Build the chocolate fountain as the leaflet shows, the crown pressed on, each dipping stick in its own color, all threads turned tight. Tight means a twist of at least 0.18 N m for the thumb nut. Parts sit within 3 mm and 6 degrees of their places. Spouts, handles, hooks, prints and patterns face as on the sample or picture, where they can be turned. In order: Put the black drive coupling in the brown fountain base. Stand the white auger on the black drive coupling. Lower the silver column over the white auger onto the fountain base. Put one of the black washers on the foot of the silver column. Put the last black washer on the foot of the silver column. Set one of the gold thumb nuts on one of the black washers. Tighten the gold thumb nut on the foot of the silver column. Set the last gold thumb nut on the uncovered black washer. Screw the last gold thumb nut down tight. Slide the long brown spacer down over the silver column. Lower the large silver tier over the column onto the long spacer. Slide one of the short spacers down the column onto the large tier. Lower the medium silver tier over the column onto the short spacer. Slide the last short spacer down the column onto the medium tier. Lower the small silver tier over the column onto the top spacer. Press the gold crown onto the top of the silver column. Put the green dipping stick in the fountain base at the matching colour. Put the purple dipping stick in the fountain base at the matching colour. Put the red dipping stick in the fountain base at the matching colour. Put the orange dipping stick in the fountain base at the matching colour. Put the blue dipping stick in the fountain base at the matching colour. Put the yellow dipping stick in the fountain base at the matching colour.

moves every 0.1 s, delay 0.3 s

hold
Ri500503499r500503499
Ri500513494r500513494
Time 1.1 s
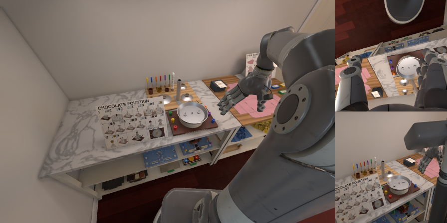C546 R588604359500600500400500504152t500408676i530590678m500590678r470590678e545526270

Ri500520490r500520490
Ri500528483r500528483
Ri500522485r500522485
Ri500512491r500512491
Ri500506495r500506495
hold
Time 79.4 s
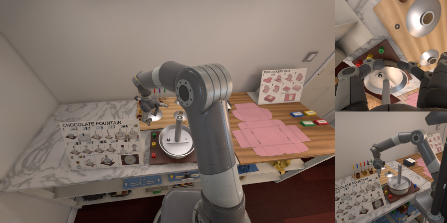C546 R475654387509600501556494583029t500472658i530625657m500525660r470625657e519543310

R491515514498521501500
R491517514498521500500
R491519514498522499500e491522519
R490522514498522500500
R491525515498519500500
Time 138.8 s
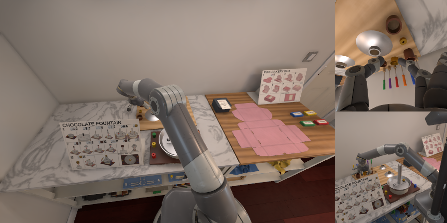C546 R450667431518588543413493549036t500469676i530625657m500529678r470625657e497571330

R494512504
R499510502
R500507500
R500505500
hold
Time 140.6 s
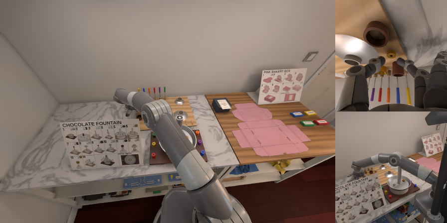C546 R441684437519587546408500539032t500472675i530621661m500527678r470625657e488590334

R500503500i500504496
R500501500i500502498
hold
hold
Rt500505500m500495500
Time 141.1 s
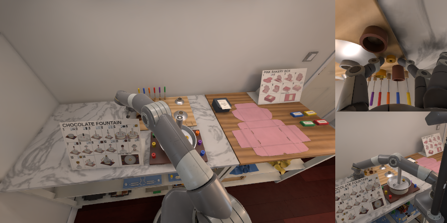C546 R441687437519587546408500539035t500470676i530624658m500528678r470625657e488592335

hold
Rt500505500m500495500
R500501500t500505500m500495500
Rt500505500m500495500
Rt500505500m500495500
Rt500503499i500499501m500495498
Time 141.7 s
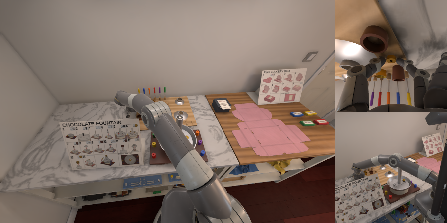C546 R441687437519587546408500539027t500473676i530625657m500523678r470625657e488592335

Rt500508497i500495505m500487495r500497503
Rt500513494i500493506m500480491r500493506
Rt500515494i500493506m500479491r500492507
R500499500t500515495i500492506r500492506
R500493500i500492506r500492506
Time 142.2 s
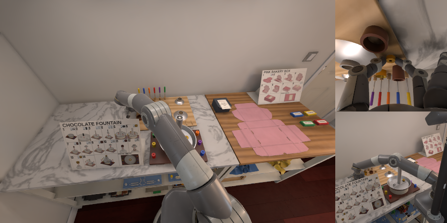C546 R441687437519587546408500539021t500475676i530622659m500520678r470624658e488592335

R503486498t500512496i500492506m500482493r500492506
R508480494t500508498i500492505m500488496r500492505
R519479488500501500500t500506498i500492505m500491497r500492505
R531480480t500507498m500489497r500496503
R541483474499503500500t500507498i500494504m500490497r500494503
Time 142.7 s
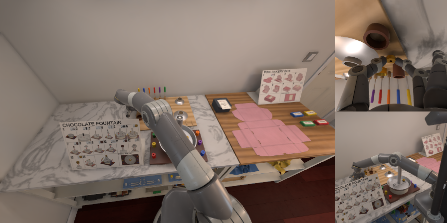C546 R442683436519587546408500538020t500476675i530611668m500520678r470611668e489590334

R547486471499504500500t500508498i500495503m500488496r500497502e528455484
R549489470499505500500t500510497m500485495r500499500e528459483
R549489468499506500500t500511496i500499500m500483493r500498501e525463479
R546486466499507500500t500512496m500481493r500498501e522465476
R542483463499507499500t500514495i500499500m500479491r500497501e520467473
